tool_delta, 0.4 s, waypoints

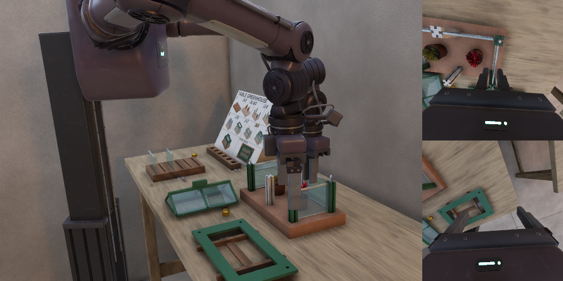R 132 310 720, 0 100 0, 0 0 -100, 110. L 244 401 1012, 0 100 0, 40 0 -92, 20. Base. Camera 1391, -2 27 96, 100 7 0

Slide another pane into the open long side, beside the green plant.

R500499499500500500500 L460416461500500457500 B500500500
